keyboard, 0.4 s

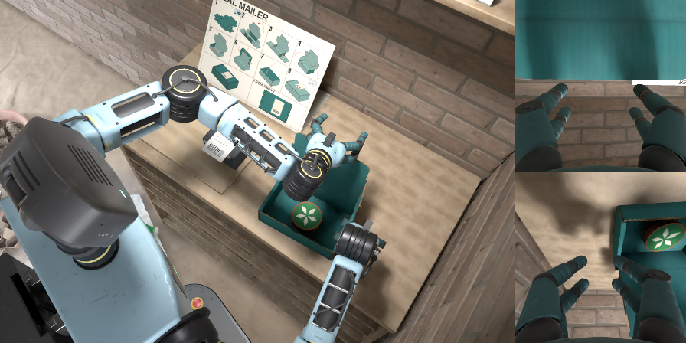R 240 1037 363, 24 90 36, -83 0 56, 33, tips 19 -25 131, 19 25 131, -19 25 131, -19 -25 131. L 187 882 571, 47 43 77, -86 0 52, 87, tips 19 52 131, 19 -51 132, -19 -51 132, -19 51 131. Base. Camera 1989, -1 88 47, 100 1 0

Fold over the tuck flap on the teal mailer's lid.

L> a14 f10 s24 i2 l1
